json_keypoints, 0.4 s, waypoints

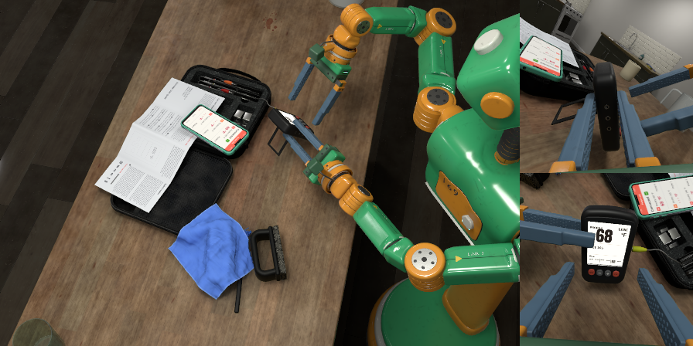R 259 -384 1017, 57 8 -82, 15 -99 1, 78. L 310 -346 1007, 10 -99 -7, -77 -12 62, 25. Camera 672 398 2124, -19 -51 -84, -90 44 -7
{"right": {"points": [190.6, -393.3, 1115.0, 251.7, -335.2, 1016.5, 266.6, -432.3, 1017.5]}, "left": {"points": [297.4, -226.6, 1015.2, 292.8, -348.4, 1021.1, 327.3, -342.9, 993.3]}}

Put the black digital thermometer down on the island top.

{"right": {"points": [218.2, -387.6, 1073.4, 279.4, -329.4, 975.0, 294.2, -426.6, 975.8]}, "left": {"points": [297.4, -226.5, 1015.3, 301.9, -346.9, 1014.1, 318.1, -344.3, 1001.0]}}
